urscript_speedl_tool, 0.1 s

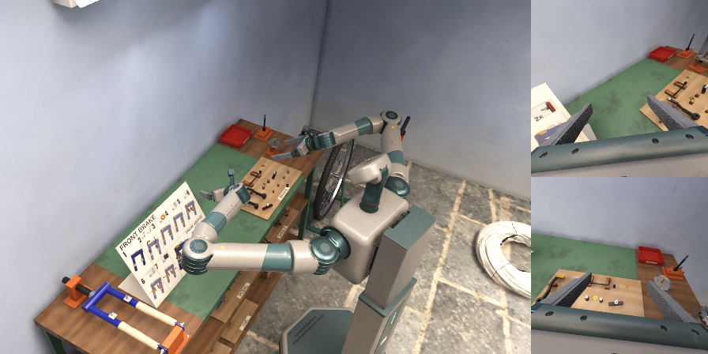R 157 1371 1770, -74 56 38, 46 0 89, 128. L -129 1374 1477, -40 56 73, 88 0 48, 128. Base. Camera 1568, 4 66 75, 100 -6 0

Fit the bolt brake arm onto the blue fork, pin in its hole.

speedl(in_tool([-0.001, 0.001, -0.004, 0.00, 0.00, 0.00]), a=5) # right
rq_move(0) # right
speedl(in_tool([0.001, 0.003, -0.004, 0.00, 0.00, 0.00]), a=5) # left
rq_move(0) # left
set_base([0.008, 0.106, -0.17])
